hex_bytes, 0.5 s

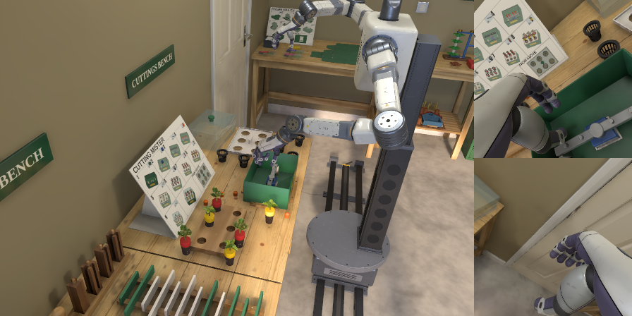R 253 586 1974, 0 100 0, -97 0 26, 65, tips 14 7 125, 21 87 125, 4 87 125, -12 88 122, -27 88 109. L 136 830 1259, -1 100 0, 97 1 -26, 30, tips 15 -24 124, 24 -70 125, 6 -69 125, -10 -40 66, -21 -39 60. Base. Camera 1771, 1 54 84, 100 -2 0

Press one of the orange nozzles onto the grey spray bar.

8008008008008008005258008008008008008008008008008008008008008008007366B8816800800800C2880B7A77F37F48248008008267F38008007F37FC8017F2800800800
